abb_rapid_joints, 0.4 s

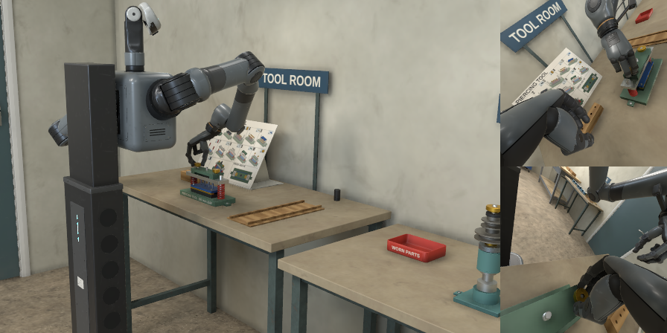R joints 107 22 -122 87 -7 39 80, 401 153 936, 1 0 -100, -59 81 -1, 21, tips 16 27 123, 25 65 125, 6 64 125, -13 40 60. L joints -26 47 36 140 75 -83 -11, 378 388 1015, 0 0 -100, -89 46 0, 18, tips 17 -29 124, 25 -64 125, 6 -64 125, -13 -40 67. Torso joints 686. Base. Camera -891 -1736 1393, 62 75 -20, 77 -64 1
T_ROB_R: MoveAbsJ [107.0,21.9,-121.8,86.6,-6.9,38.6,79.7], vmax, fine, tool0;
T_ROB_R: g_MoveTo 21.2;
T_ROB_R: Set_thumb [15.9,26.6,123.5];
T_ROB_R: Set_index [25.1,65.1,125.0];
T_ROB_R: Set_middle [5.6,63.6,124.5];
T_ROB_R: Set_ring [-13.3,40.4,60.1];
T_ROB_L: MoveAbsJ [-26.5,46.8,35.7,140.5,75.0,-83.4,-11.4], vmax, fine, tool0;
T_ROB_L: g_MoveTo 18.3;
T_ROB_L: Set_thumb [16.9,-29.2,123.9];
T_ROB_L: Set_index [25.1,-64.2,124.5];
T_ROB_L: Set_middle [5.6,-63.8,124.7];
T_ROB_L: Set_ring [-13.1,-40.5,66.6];
Set_torso [685.6];
Set_base [0.0,0.0,0.0];

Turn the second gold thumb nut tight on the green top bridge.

T_ROB_R: MoveAbsJ [116.4,25.9,-127.4,111.0,6.6,-7.9,112.4], vmax, fine, tool0;
T_ROB_R: g_MoveTo 6.2;
T_ROB_R: Set_thumb [18.5,38.8,120.6];
T_ROB_R: Set_index [24.2,57.7,123.0];
T_ROB_R: Set_middle [5.6,58.0,122.6];
T_ROB_R: Set_ring [-13.3,41.7,57.4];
T_ROB_L: MoveAbsJ [-26.5,46.7,35.8,140.5,75.0,-83.4,-11.6], vmax, fine, tool0;
T_ROB_L: g_MoveTo 17.8;
T_ROB_L: Set_thumb [17.0,-28.6,123.9];
T_ROB_L: Set_index [25.0,-64.3,124.5];
T_ROB_L: Set_middle [5.6,-63.7,124.8];
T_ROB_L: Set_ring [-13.2,-40.4,66.7];
